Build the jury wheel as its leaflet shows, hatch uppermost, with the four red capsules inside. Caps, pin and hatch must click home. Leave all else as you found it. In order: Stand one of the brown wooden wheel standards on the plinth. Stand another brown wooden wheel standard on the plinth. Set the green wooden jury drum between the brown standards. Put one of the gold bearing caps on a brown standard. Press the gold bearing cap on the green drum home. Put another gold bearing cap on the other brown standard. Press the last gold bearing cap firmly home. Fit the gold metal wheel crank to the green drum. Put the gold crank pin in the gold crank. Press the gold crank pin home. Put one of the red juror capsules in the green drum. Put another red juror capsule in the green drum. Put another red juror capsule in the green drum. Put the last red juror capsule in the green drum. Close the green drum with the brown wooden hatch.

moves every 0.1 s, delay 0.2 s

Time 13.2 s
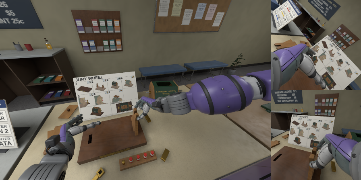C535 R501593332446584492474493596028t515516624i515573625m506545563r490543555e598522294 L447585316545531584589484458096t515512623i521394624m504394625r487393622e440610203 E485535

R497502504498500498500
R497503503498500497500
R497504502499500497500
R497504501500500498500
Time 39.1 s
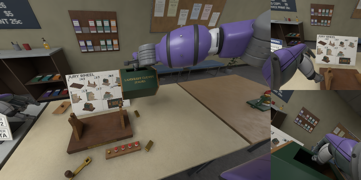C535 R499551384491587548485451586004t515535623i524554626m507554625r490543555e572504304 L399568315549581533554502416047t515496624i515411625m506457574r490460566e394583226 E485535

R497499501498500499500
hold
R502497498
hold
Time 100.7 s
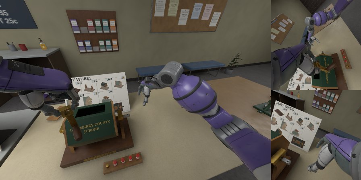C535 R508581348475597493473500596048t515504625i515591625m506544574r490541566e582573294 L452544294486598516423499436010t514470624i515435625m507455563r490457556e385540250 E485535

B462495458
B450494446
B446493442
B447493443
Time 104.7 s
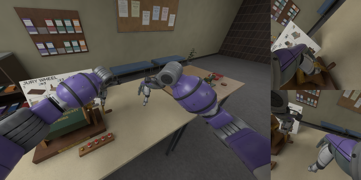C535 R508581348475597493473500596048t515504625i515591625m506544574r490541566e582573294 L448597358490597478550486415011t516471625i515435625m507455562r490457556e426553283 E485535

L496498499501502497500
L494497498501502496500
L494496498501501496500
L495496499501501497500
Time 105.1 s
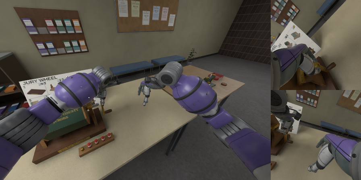C535 R508581348475597493473500596048t515504625i515591625m506544574r490541566e582573293 L447597358492597479548486414011t515471625i515435625m507455562r490457556e423554282 E485535

L495497499501501498500
L495499498
L495499497
L495499497
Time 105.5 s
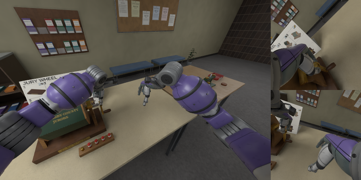C535 R508581348475597493473500596048t515504625i515591625m506544574r490541566e582573293 L445596358495598481547485413011t515471624i515435625m507455562r490457556e420554280 E485535

L495500497
L495500497
L495500497t499484495i503517494
L495500497
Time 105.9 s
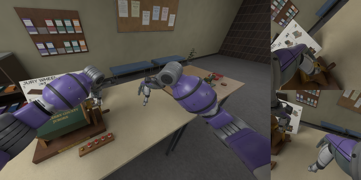C535 R508581348475597493473500596048t515504625i515591625m506544574r490541566e582573294 L443596356495598481546485413011t515471625i515435625m507455562r490457556e418554279 E485535

L495500497
L496500497
L495500497
L494500497
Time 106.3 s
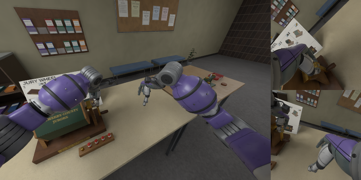C535 R508581348475597493473500596048t515504625i515591625m506544574r490541566e582573294 L441596355495598481547485413011t514471625i515436625m507455562r490457556e417555278 E485535

L495500497
L495500497
L495500497
L495500497
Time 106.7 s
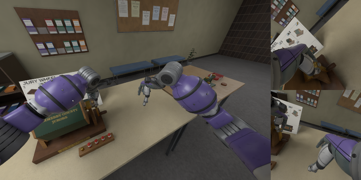C535 R508581348475597493473500596048t515504625i515591625m506544574r490541566e582573294 L439596354495598480547485413011t514471624i515436625m507455562r490457556e415555277 E485535

L495500497
hold
hold
hold
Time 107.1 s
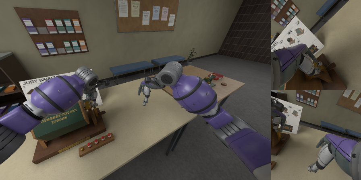C535 R508581348475597493473500596048t515504625i515591625m506544574r490541566e582573294 L437596353495598480547485413011t514471624i515436625m507455562r490457556e413555276 E485535

L499500500
L497500499
L496500498
L495500497
hold
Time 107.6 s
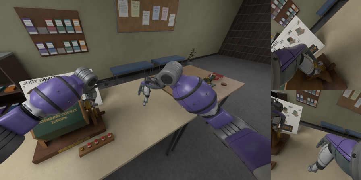C535 R508581348475597493473500596048t515504625i515591625m506544574r490541566e582573294 L436596352495598480547485413011t514471625i515436625m507455562r490457556e412555275 E485535

L498500499
hold
hold
L499500498503500502500e495499497
L500500497506500504500e492501494
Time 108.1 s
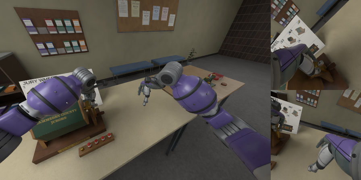C535 R508581348475597493473500596048t515504625i515591625m506544574r490541566e582573293 L435596352495598481546485413011t515471625i515436625m507455562r490457556e411556275 E485535

L500500497508500505500
L500500497508500504500
L499500498505500503500
hold
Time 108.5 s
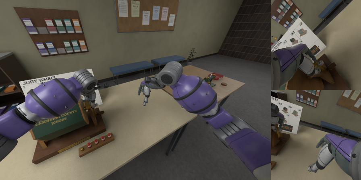C535 R508581348475597493473500596048t515504625i515591625m506544574r490541566e582573293 L436595352491599488547493412011t515471625i515436625m507455562r490457556e409556273 E485535

hold
hold
L500500500
hold
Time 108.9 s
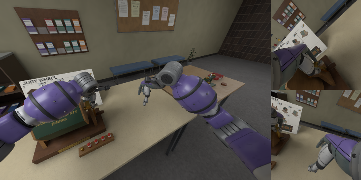C535 R508581348475597493473500596048t515504625i515591625m506544574r490541566e582573293 L436595351488599492547499412011t515471625i515436625m507455562r490457556e408557272 E485535

hold
hold
hold
hold
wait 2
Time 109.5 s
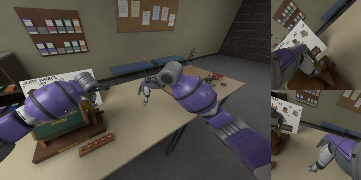C535 R508581348475597493473500596048t515504625i515591625m506544574r490541566e582573294 L436595351488599492547499412011t515471625i515436625m507455562r490457556e409557272 E485535

Lt499484496i502515495
L500500500t499492498i501507498
Lt500501500i501500500
Li500499500
Lt500502500i500499500
Lt500502500i500498500
Lt500503500i500497500
Lt500509500i500491500m500501505r500502504
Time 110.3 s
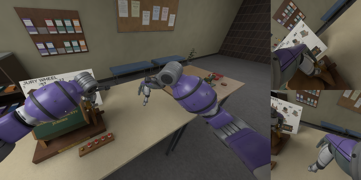C535 R508581348475597493473500596048t515504625i515591625m506544574r490541566e582573294 L436595351488599492547499412014t515473625i515434625m507455562r490457556e409557272 E485535

Lt500511500i500489500m500502507r500503506
Lm500501508r500502508
Lt500504500i500496500m500500506
Lm500500505r500500504
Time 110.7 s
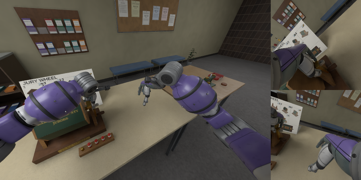C535 R508581348475597493473500596048t515504625i515591625m506544574r490541566e582573294 L436595351488599492547499412027t515482625i515424625m507457568r490459560e409557272 E485535

hold
Lr500500502
hold
L500493500
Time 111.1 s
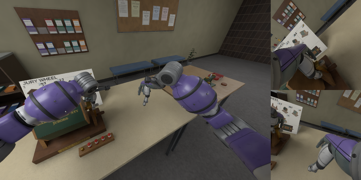C535 R508581348475597493473500596048t515504625i515591625m506544574r490541566e582573294 L436595351488599492547499412030t515485625i515422625m507457574r490460565e409557272 E485535

L500481500
L501474495500501500500
L504473487500503501500
L508479472500505502500
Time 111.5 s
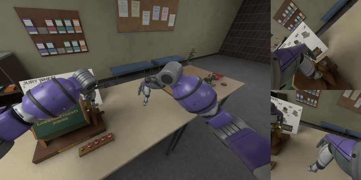C535 R508581348475597493473500596048t515504625i515591625m506544574r490541566e582573294 L436590351488599492547499412030t515485625i515422625m507457574r490459566e409555273 E485535

L513487455499508503500
L514493444499509504500e479501481
L514496442499510504500e479497481
L511504442498512505500e478492479
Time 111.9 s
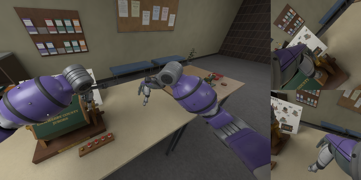C535 R508581348475597493473500596048t515504625i515591625m506544574r490541566e582573294 L440583337484599494539500408030t515485625i515422625m507457574r490459566e403554269 E485535

L506515444497513506500e479497476
L499530453497514506500e479506471
L491545468498514505500e481514466
L485552480498513505500e482515464
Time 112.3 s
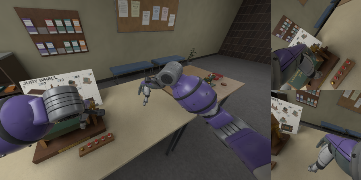C535 R508581349475596493473500596048t515504625i515591625m506544574r490541566e582573294 L443586313475597497521502402030t515485625i515422625m507457574r490459566e394552260 E485535

L483552488498512504500e487517465
L484545492499510504500
L488534495500507503500
L493520497500504501500
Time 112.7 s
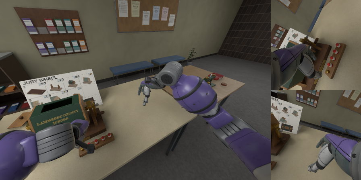C535 R508581348475597493473500596048t515504625i515591625m506544574r490541566e582573294 L436609305467594500501500400030t515485625i515422625m507457574r490459566e386560242 E485535

L497508499
hold
L500500500500500500500
Lt500499500
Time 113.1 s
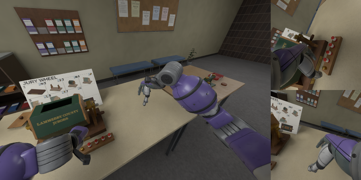C535 R508581348475597493473500596048t515504625i515591625m506544574r490541566e582573294 L434614304466594501497500400030t515485625i515422625m507457574r490459566e385561239 E485535

L499505500t500494500i500505500
L498513500
L498520500501500500500
L497522501t500495500i500505500
L497520501t500495500
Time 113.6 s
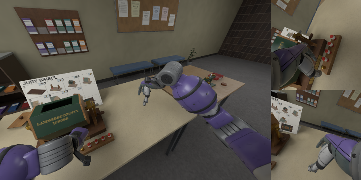C535 R508581348475597493473500596048t515504625i515591625m506544574r490541566e582573294 L433619304466594501497501400023t515479625i515427625m507457574r490459566e386563238 E485535

L497516500t500495500i500505500
L499511499t500495500i500505500
L499505500t500495500i500505500
Lt500494500i500505500
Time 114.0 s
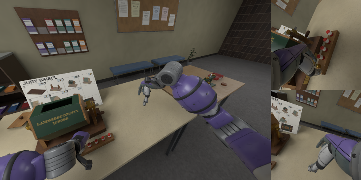C535 R508581348475597493473500596048t515504625i515591625m506544574r490541566e582573294 L432626305466594502497501400016t515475625i516431625m507457574r490459566e386565237 E485535

Lt500494500i500505500
L500500500t500494500i500505500
Lt500494500i500505500
Lt499499499i500505500
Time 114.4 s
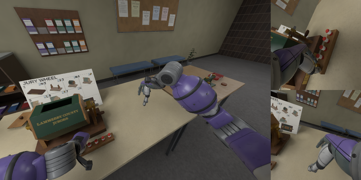C535 R508581348475597493473500596048t515504625i515591625m506544574r490541566e582573294 L432626305466594502497501400006t515468625i516437626m507457574r490459566e386566237 E485535

Lt500500499i501505500
Lt500494498i500504498
Lt501489497i501507497m500500498r500500498
Lt502484496i502510496m500500497r500500497
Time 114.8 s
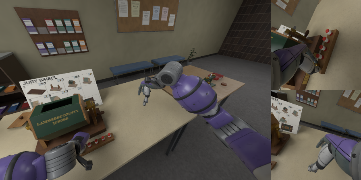C535 R508581348475597493473500596048t515504625i515591625m506544574r490541566e582573294 L432626305466594502497501400003t515467624i516441626m507457574r490459566e386566237 E485535

Lt502486496
Lt501488496m500500497r500500497
Lm500500497r500500497
Li501512496m500500497
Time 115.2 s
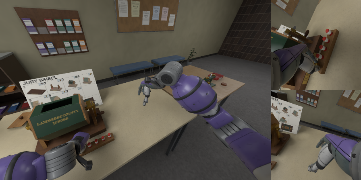C535 R508581348475597493473500596048t515504625i515591625m506544574r490541566e582573294 L432626305466594502497501400001t515464624i516440625m507457571r490459563e386566237 E485535

Lm500500497r500500497
hold
L500493500t502489497i502511497m500500497r500499497
L500482500e497490503
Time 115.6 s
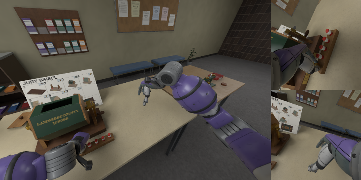C535 R508581348475597493473500596048t515504625i515591625m506544574r490541566e582573294 L432626305466594502497501400001t515464624i516441625m507457568r490459560e386566237 E485535

L501473501500499500500t502490497i502510497m500500497r500499498e496487506
L502468501500498500500m500499498r500499498
L507462503499496500500
L512453505499494500500m500499499r500499499
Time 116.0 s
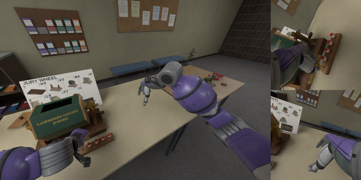C535 R508581348475597493473500596048t515504625i515591625m506544574r490541566e582573294 L433616305466594502499502400001t515465624i516441626m507456564r490458557e385561238 E485535

L517446507499492500500
L518441508499490500500e516483541
L518441513498489500500e520474546
L518441520498488500500e523459548
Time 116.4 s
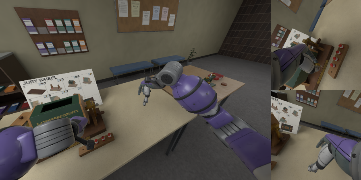C535 R508581348475597493473500596048t515504625i515591625m506544574r490541566e582573294 L438597307467594498508501400002t515465624i516441626m507455563r490457556e388558247 E485535

L514455533498487500500e525449543
L508472549498485500500e527447537
L500493557498485500500e527461529
L494510560499487500500e529484525
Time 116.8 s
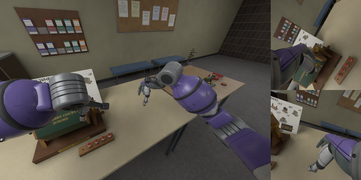C535 R508581348475597493473500596048t515504625i515591625m506544574r490541566e582573294 L444576321468594488529497404002t515465624i516441626m507455563r490457556e399537269 E485535

L491521558500490500500e528503521
L490525555500491500500e530511520
L491523546500492500500e529511517
L493518535501495500500
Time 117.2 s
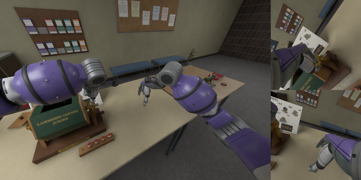C535 R508581348475597493473500596048t515504625i515591625m506544574r490541566e582573294 L442582345471594480545495411002t515465624i516441626m507455563r490457556e413534279 E485535

L496510520502498500500
L498506508501499500500
hold
hold
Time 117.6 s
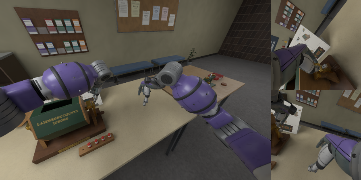C535 R508581348475597493473500596048t515504625i515591625m506544574r490541566e582573293 L440587355473594478550495414002t515465624i516441626m507455563r490457556e420537283 E485535

hold
hold
L500501500501500500500
L500503499502501500500
L500504498502501501500
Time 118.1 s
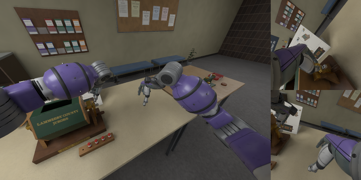C535 R508581348475597493473500596048t515504625i515591625m506544574r490541566e582573294 L440587355473594479550495414002t515465624i516441626m507455563r490457556e420537283 E485535

L500504498502500501500t502491498
L500504499502500501500
L500504499
L500504499
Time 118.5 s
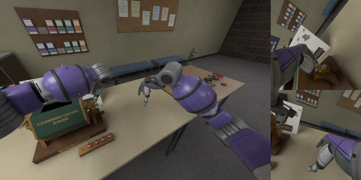C535 R508581348475597493473500596048t515504625i515591625m506544574r490541566e582573294 L440588355472594482550498413002t516465624i516441626m507455563r490457556e419538282 E485535

hold
L500503500
hold
L500500500
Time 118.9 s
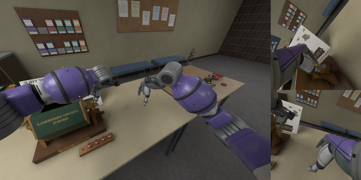C535 R508581348475597493473500596048t515504625i515591625m506544574r490541566e582573294 L440589354471594483550499413002t516465625i516441625m507455563r490457556e418539282 E485535

hold
hold
hold
hold
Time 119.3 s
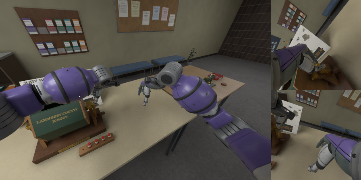C535 R508581348475597493473500596048t515504625i515591625m506544574r490541566e582573293 L440589354471594483550499413002t516465625i516441625m507455563r490457556e418539282 E485535

hold
hold
hold
hold
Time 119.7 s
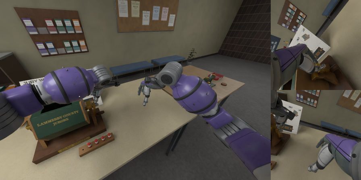C535 R508581348475597493473500596048t515504625i515591625m506544574r490541566e582573294 L440589354471594483550499413002t516465625i516441625m507455563r490457556e418539282 E485535

hold
hold
hold
hold
